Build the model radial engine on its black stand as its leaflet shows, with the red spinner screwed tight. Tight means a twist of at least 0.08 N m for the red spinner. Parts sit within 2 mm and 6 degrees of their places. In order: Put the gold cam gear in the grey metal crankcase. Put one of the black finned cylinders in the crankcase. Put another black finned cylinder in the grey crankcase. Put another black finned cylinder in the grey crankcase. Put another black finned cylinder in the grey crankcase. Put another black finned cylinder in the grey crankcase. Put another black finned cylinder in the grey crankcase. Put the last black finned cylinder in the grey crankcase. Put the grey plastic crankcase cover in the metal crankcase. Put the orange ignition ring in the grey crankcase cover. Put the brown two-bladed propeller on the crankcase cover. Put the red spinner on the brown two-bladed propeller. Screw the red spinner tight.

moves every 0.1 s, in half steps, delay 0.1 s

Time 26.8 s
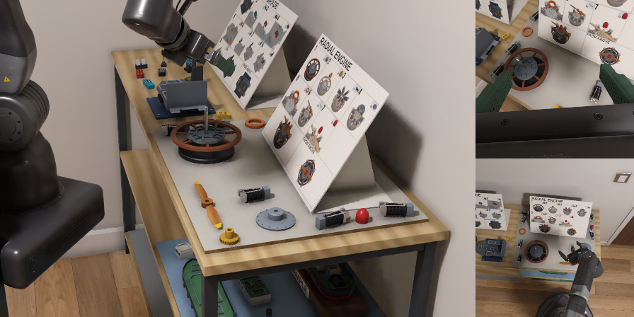C526 R487629624545562564576511436110e384540597

hold
R498496495495504502500
R493488483490508505500
R486478469481514510500
R482470455473522516500
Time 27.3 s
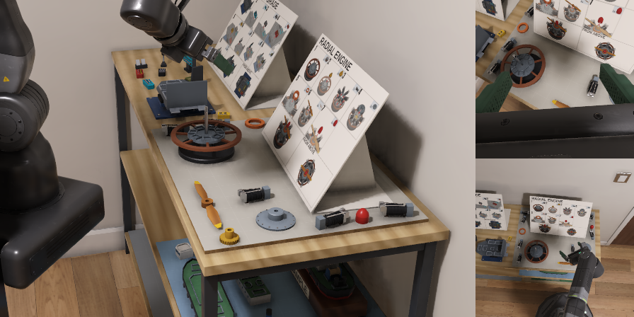C526 R486627620546569556572509431110e377540597

R480464448471526517500
R480462448470526519500
R484470456475522517500
R489480471483516511500
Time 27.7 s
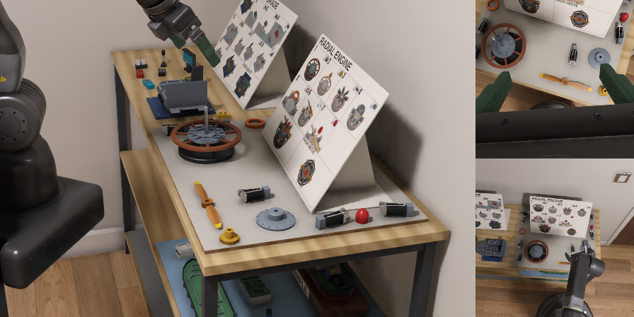C526 R482619609544584532557502418110e367542594

R495490485491508507500
R498496495
hold
hold
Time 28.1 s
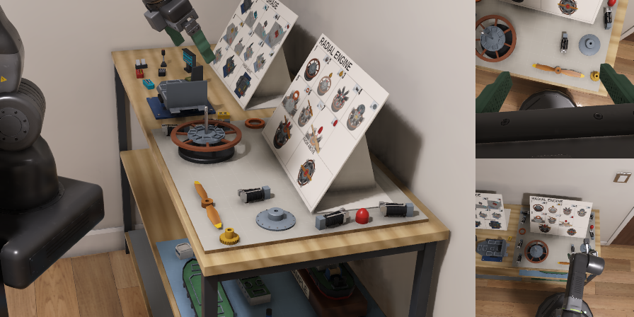C526 R481618606542586527554500416110e366542593

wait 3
R501498503
hold
R499500502
hold
hold
R519500500500502500500
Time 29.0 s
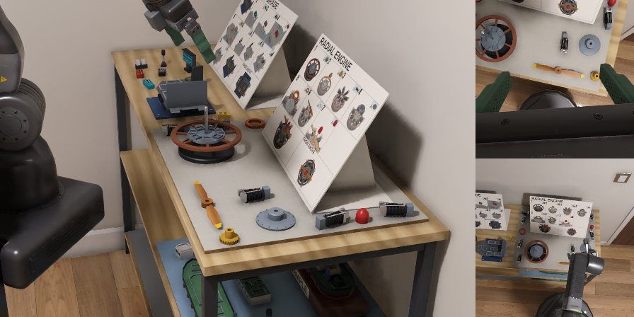C526 R481618607542586527554500416110e366542593

R540500500501502498500
R568502499501502496500
R590502498501502496500
R605504497501502496500
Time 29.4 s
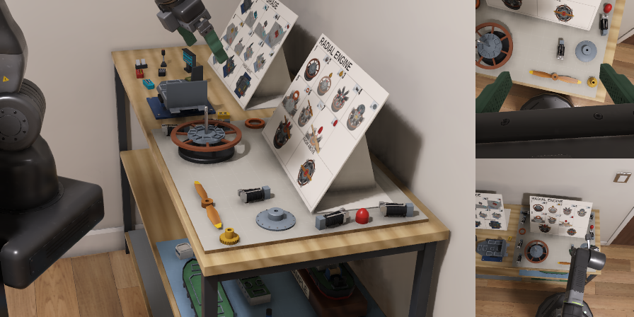C526 R492618606544585527553500415110e380540596

R614504496504504495500
R618504498505504493500
R618502498503502492500
R618502498503502492500
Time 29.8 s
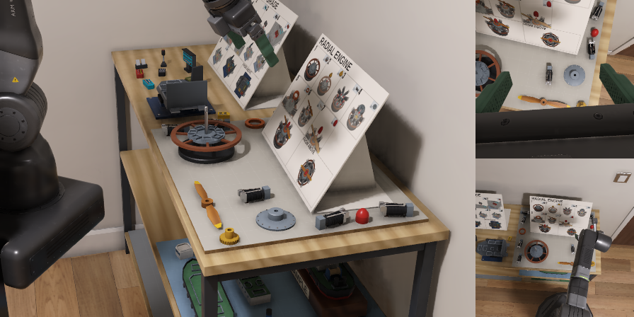C526 R518619605547583528551501414110e405540598

R618502498503504492500
R616502497503504492500
R616500497503504492500
R616500497503504492500
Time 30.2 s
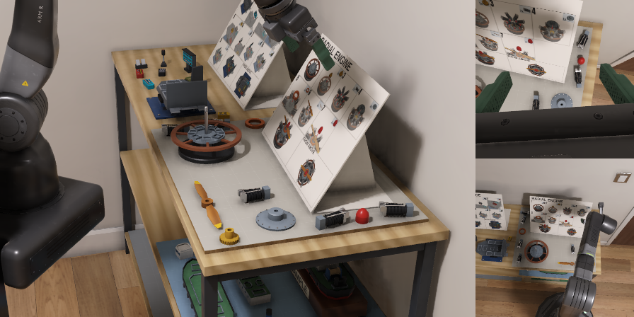C526 R544620605551581529549500413110e428546599

R614500496503502492500
R603500497503502492500
R586500497502502494500
R560498498502502494500
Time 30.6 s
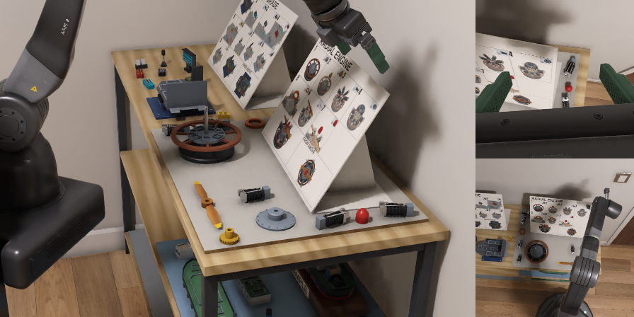C526 R566621604555578530548500412110e444553599

R538496501
R516496502
hold
hold
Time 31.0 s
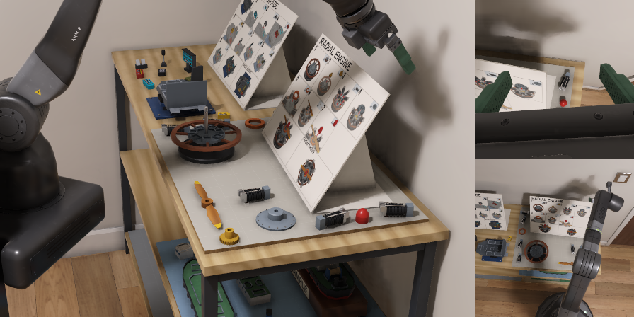C526 R576621604557577530547500412110e452558599

hold
R498498499
hold
R497496497
hold
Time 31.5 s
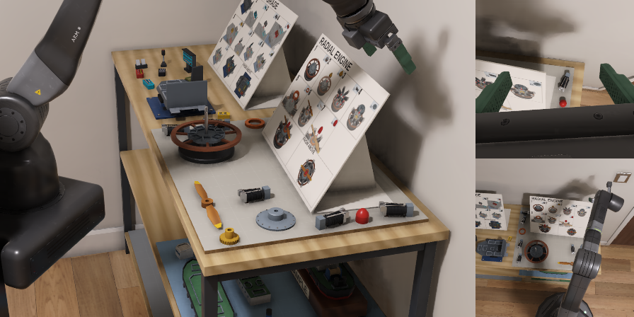C526 R576620603557577530547499412110e452557599

hold
hold
R478498490499504502500
R455498477499508504500
R428494464498510506500
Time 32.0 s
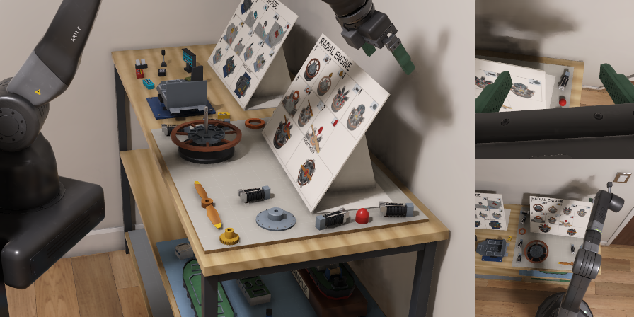C526 R575621602556577529546500411110e450557599

R407494452497512508500
R391494442497516509500
R384496437497518509500
R384496437497518509500
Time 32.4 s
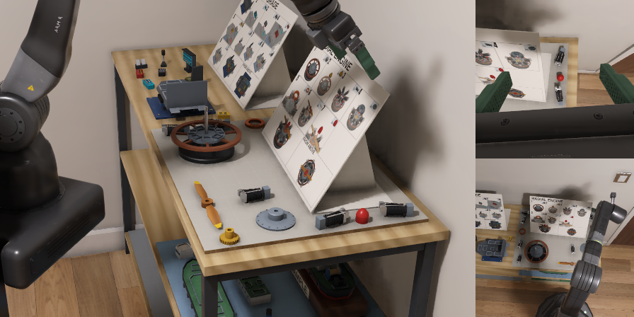C526 R552619590555581521535500406110e429546596

R386496440496516511500
R392496444496514511500
R405496451497514509500
R432496465497510508500
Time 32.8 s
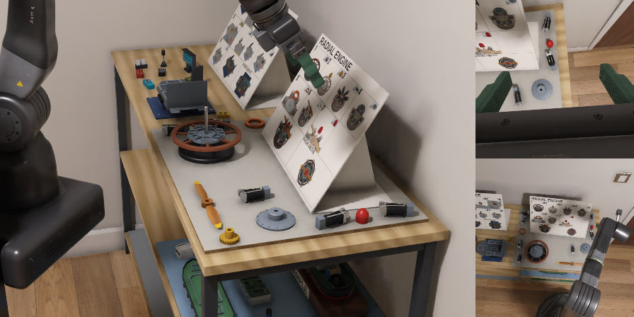C526 R531619579552584514525500403110e415542595

R457498478498506506500
R478500490499504504500
hold
hold
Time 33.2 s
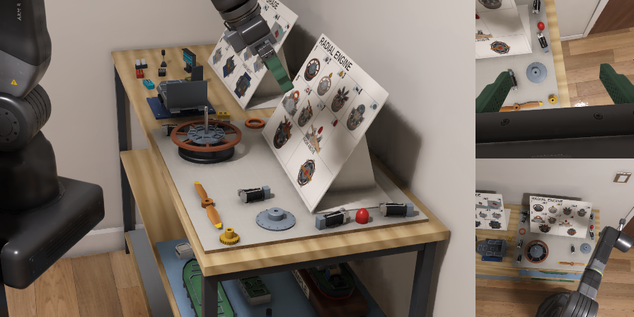C526 R520618573549586510520500402110e407540595

hold
hold
hold
R499498504
hold
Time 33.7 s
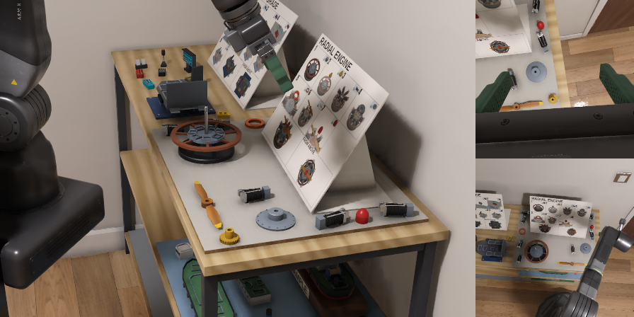C526 R520618573549587510519500402110e407540595

hold
hold
R491516501501500498460
R484536503501498498460
R478560503501498498460
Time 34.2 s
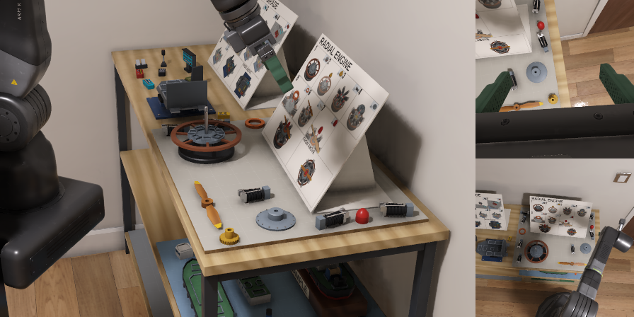C526 R520620573549586510519500402110e407540595

R473580505501498498460
R466596505501498496460
R464606506500496494462
R462608505499496496500
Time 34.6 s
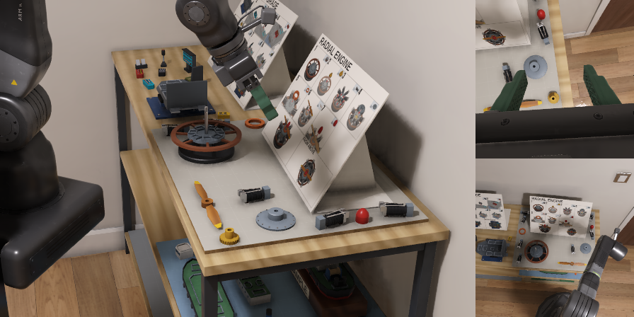C526 R515637574551585511521500402070e408541594

R463608504501498496500
R463608504501498496500
R462608505501496496500
R462608505501496496500
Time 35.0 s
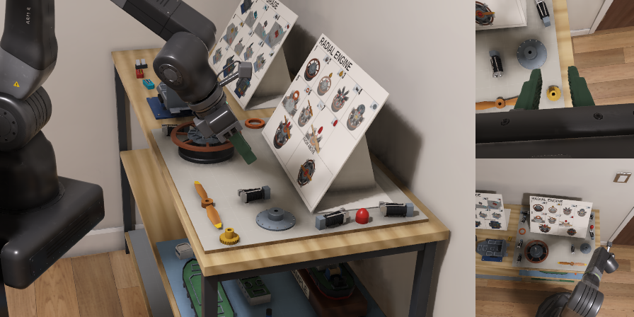C526 R507662575554583513524500403032e418543592

R463606504501496496500
R467594503501496496500
R473578503501496496500
R482556504
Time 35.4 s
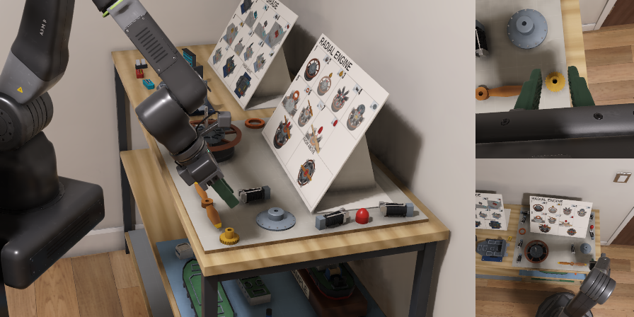C526 R499685575556582515526500403032e435549583

R490536503
R497516503
hold
R499498502499500497500
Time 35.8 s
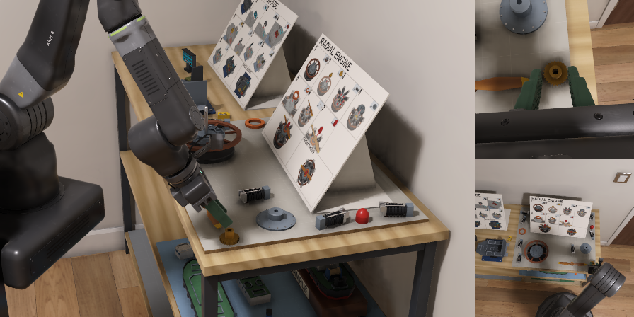C526 R497694576556581516527501404032e443554576

hold
R497500501500500500500
hold
hold
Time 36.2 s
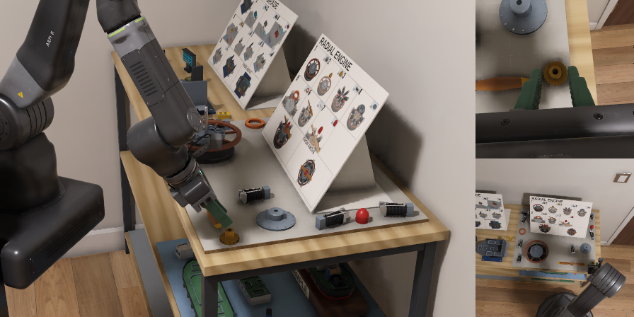C526 R497694575557581516527500404032e443554576

R507510505
R513522507
R515528505
R513528505
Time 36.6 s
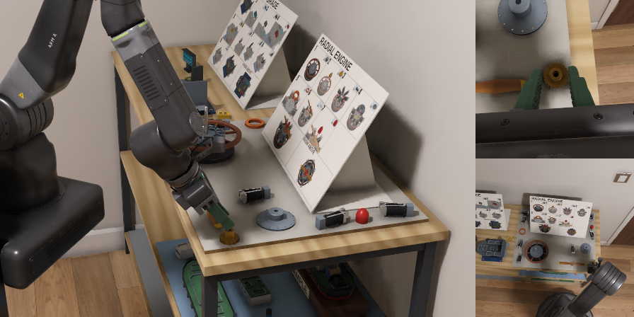C526 R498696576557581516527500404032e446556575

R507524505
R501518503
R499510502
hold
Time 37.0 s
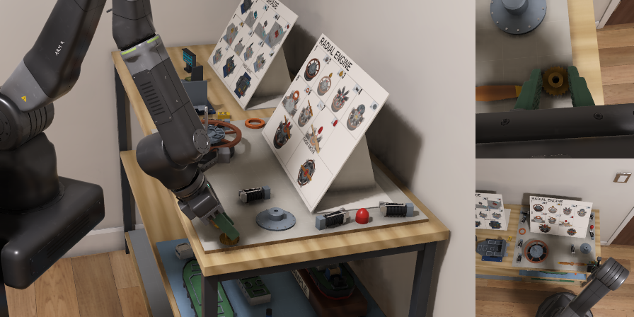C526 R500702577557581516527500404032e452561572

hold
R497500501500498500480
hold
R500498500500500500500
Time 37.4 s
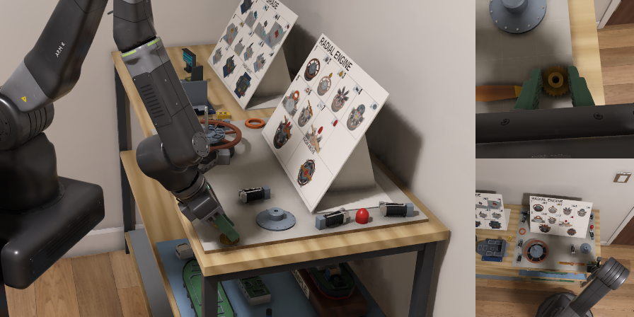C526 R500702577557581517528500404032e452561571

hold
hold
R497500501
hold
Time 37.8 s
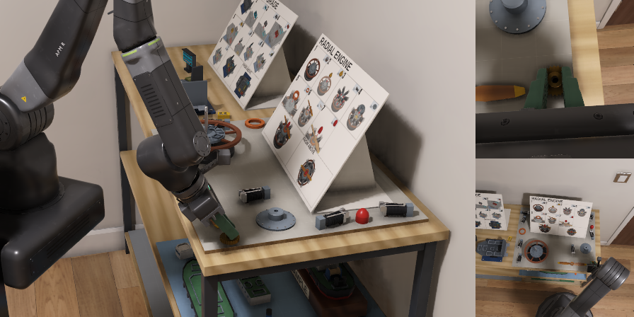C526 R500702577557581516528500404017e452561572

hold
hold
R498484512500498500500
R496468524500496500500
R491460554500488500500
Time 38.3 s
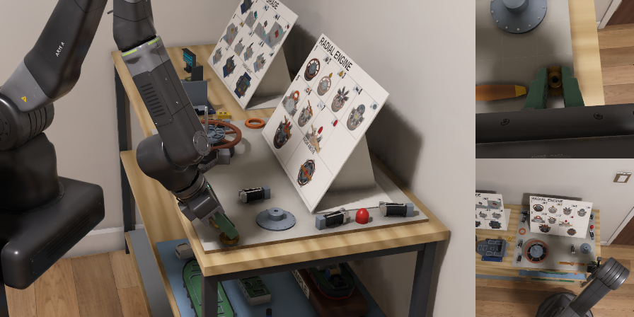C526 R500700578556581517529500404017e449559575

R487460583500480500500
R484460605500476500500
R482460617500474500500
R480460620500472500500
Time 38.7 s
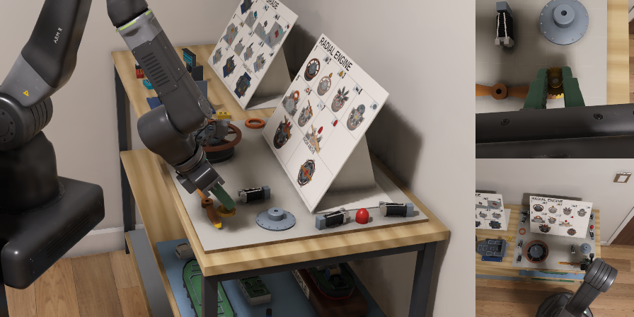C526 R497691597553581525543500410017e441551590

R480460620500470500500
R480460620500470500500
R480460620502472501500
R478460620502472501500
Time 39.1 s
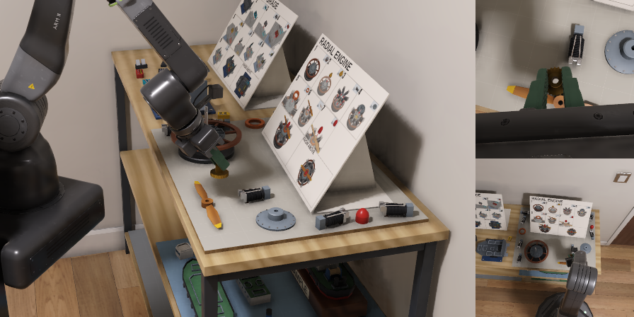C526 R493683624546581536562500421017e430547605

R478458620500472500500
R480458620501472498500
R479460618503472499500
R480460616502472501500
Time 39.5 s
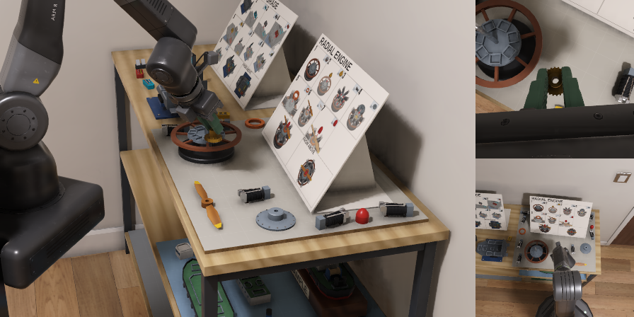C526 R489675647539581544575499434017e422545611

R480464614502472501500
R482474598502476501500
R485486577500482500500
R491502548500490500500
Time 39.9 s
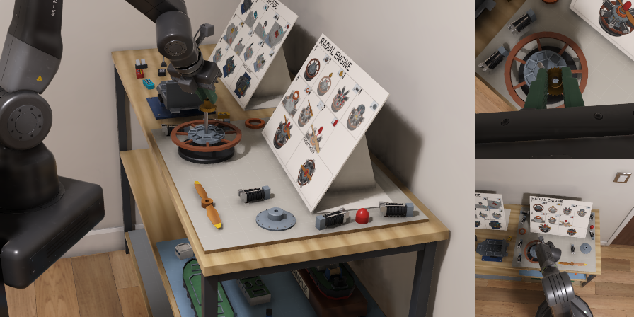C526 R485667674528581552588500452017e418545619

R494514521502494501500
R499512504
hold
R498498499
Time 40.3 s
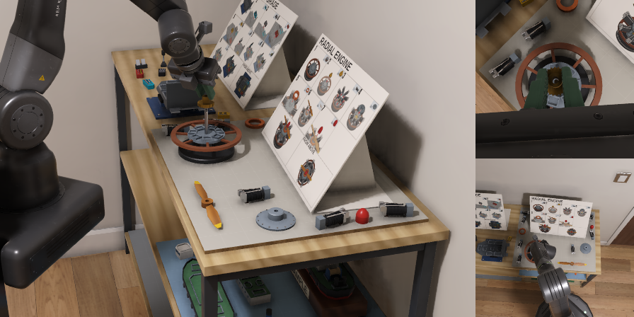C526 R484670678526581553590500456017e420546621

hold
hold
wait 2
R499500497
hold
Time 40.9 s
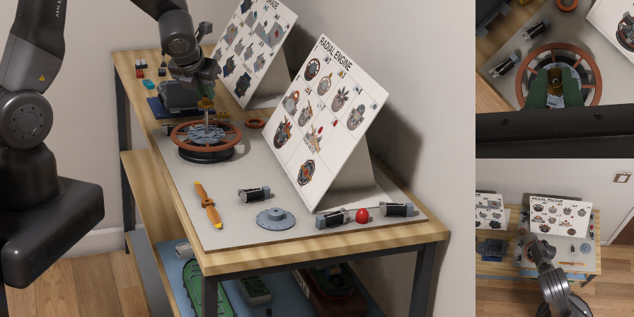C526 R484669678526581553590500456017e420546621

hold
hold
R498502499503500497500
R498504499504500495500
R498510499504500495500
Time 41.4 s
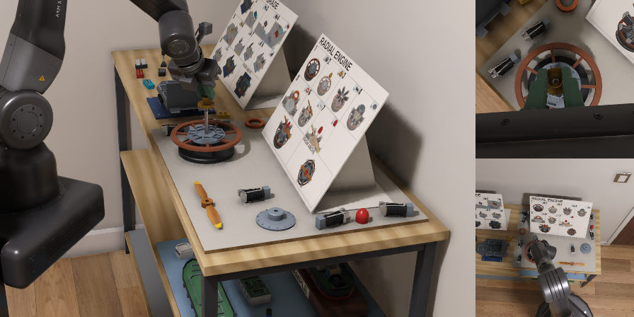C526 R484670678527580554590500456017e421546621

R499520502
R500536500
R500548500
R498556499
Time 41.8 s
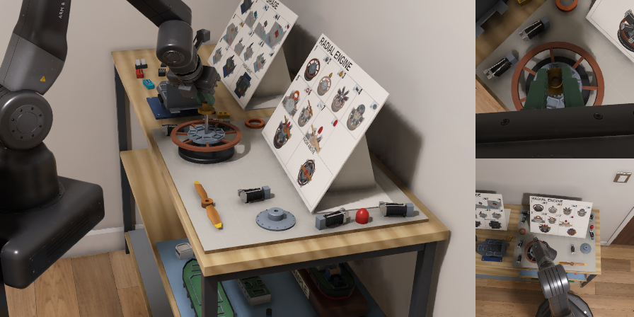C526 R484676678528579555590499456017e427549625

R498558499
R498548499
R498536499
R498518499
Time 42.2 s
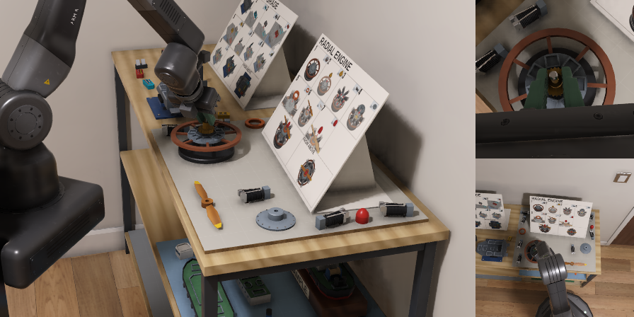C526 R484688679528579555590499456017e437555629

hold
R499508497500500500500
hold
hold
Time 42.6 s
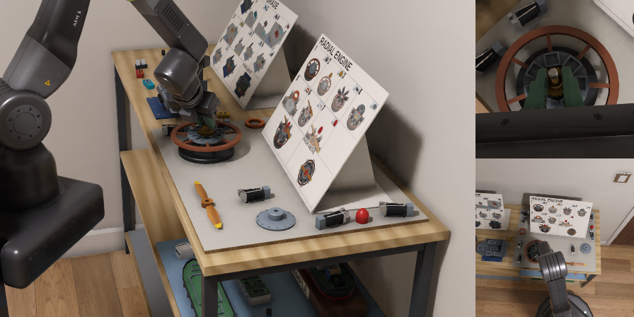C526 R484689679528578556590499456017e438555629

R498500499
R499492497
R498486499
R496480499
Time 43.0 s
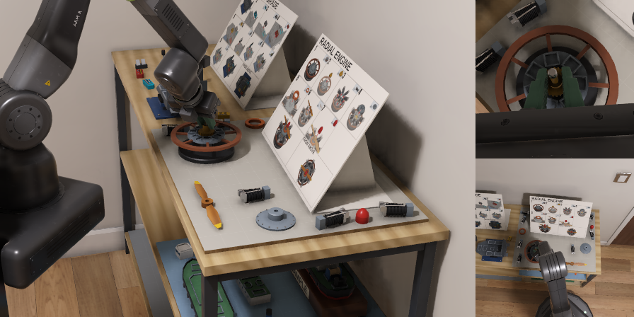C526 R484688678528578556590499456017e436554628

R496480499
R498480499
R499480497
R499482497
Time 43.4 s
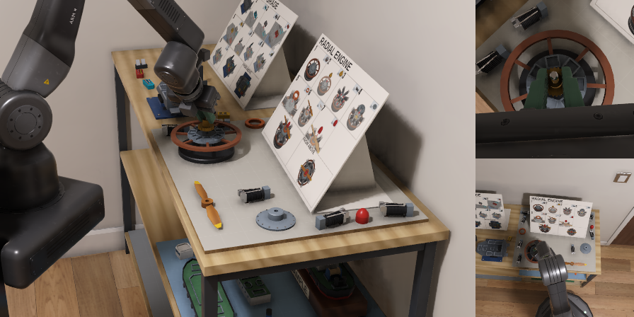C526 R484684678528578556590499456017e433552627

R498482499
R498480499
R497482497
R499482497
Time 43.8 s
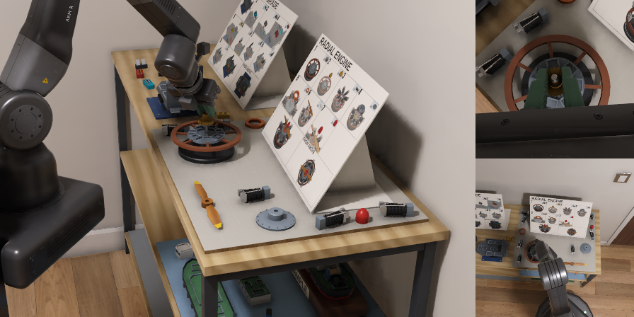C526 R484680678528578556590499456017e429550626

R499482497
R497480497
R497482497
R499482497
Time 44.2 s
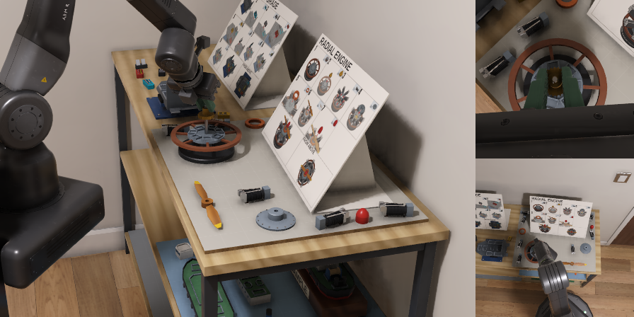C526 R484677678528578556590499456017e426549624

R499480497
R497480497
R497482497
R499484497
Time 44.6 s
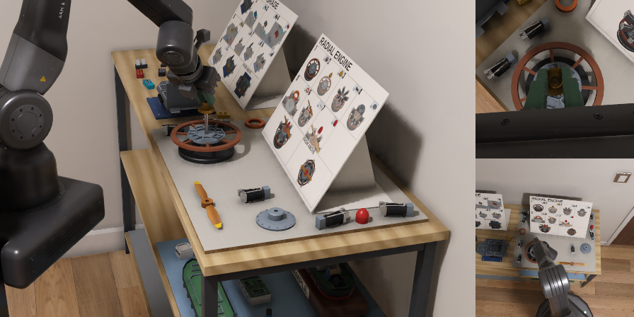C526 R484673678528578556590499456017e423547622

R499498497
R499516497
R499538497
R499552497
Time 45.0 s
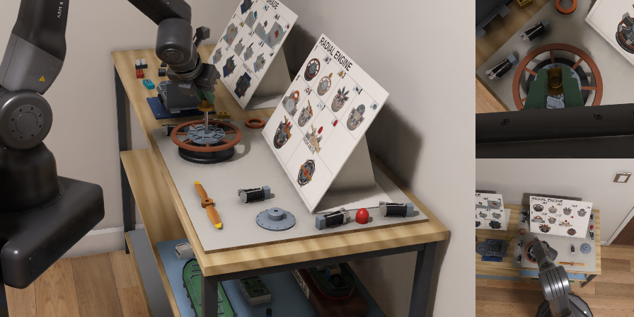C526 R484673678528578556590499456017e423547622

R499558497
R499556497
R497548497
R499534497
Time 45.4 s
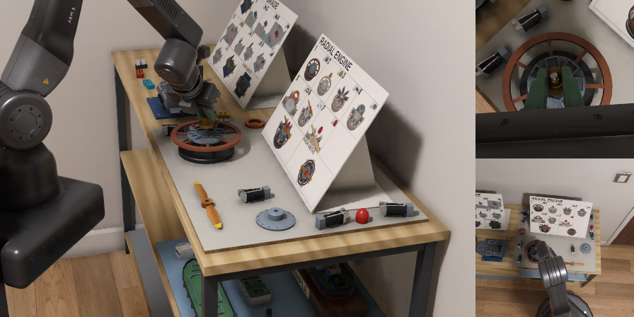C526 R484685678528578556590499456017e433552627

R497518497
R497506497
hold
hold
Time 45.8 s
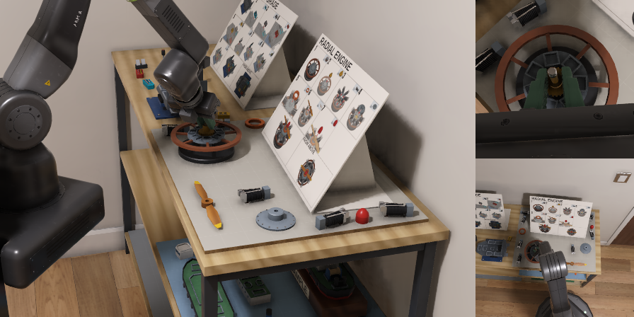C526 R484689678528578556590499456017e438555628

R498498499500500500500
hold
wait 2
R498498499500500500518
hold
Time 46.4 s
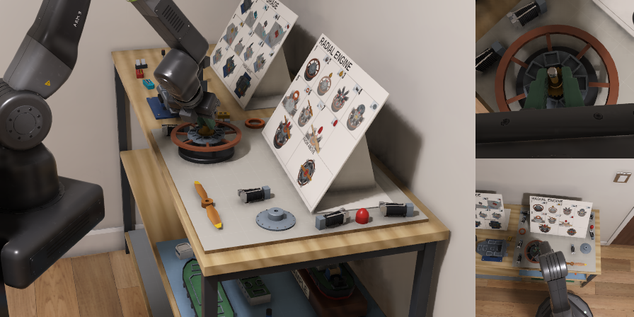C526 R484689678528578556590499456017e437555628

hold
hold
R498494495
R492484487498500499500
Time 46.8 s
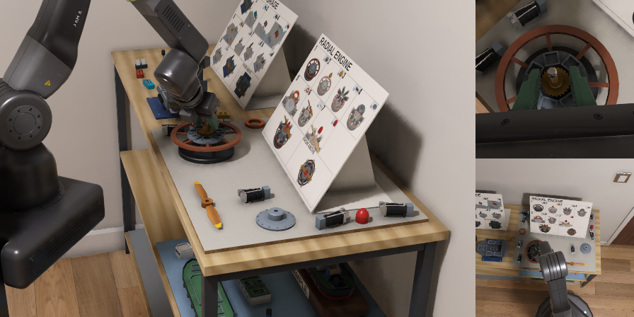C526 R484689678528578556590499456035e437554628

R493472472497502501503
R503462450497504501500
R519464430495506502500
R541480415494510504500
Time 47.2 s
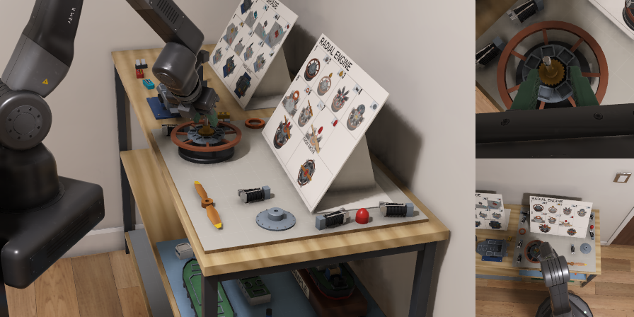C526 R484683672528579555589499455038e432551623

R559496406492512504500
R569506403490514505500
R572510405490516505500
R574514407489518507500
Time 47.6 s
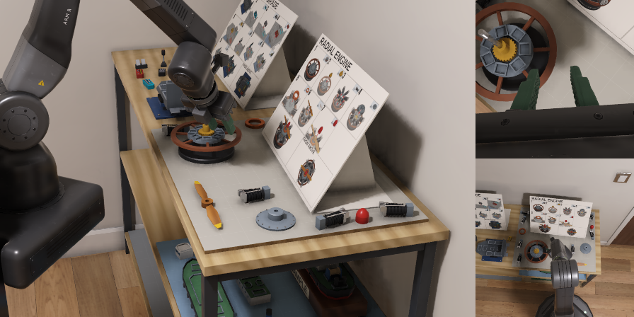C526 R496681652530583548585500448038e434550615

R575514408489518507500
R577514409488520509500
R577516409486522510500
R579516411486522510500
